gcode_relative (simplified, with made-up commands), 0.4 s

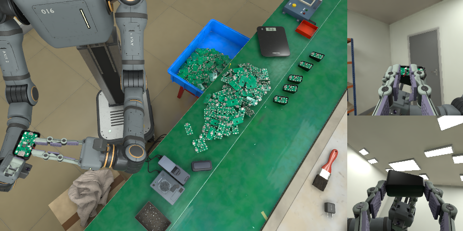R 555 -104 549, -14 68 71, 92 -18 35, 66. L 566 -50 569, -19 -90 38, -98 19 -4, 16. Camera 763 239 1135, -37 7 -93, 17 99 1

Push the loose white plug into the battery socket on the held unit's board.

T1 G91 G1 X-0.5 Y0.1 Z0.2 A0.0 B0.0 C0.0 S56.0
T2 G91 G1 X-3.3 Y-9.9 Z2.3 A0.1 B1.9 C3.6 S16.0
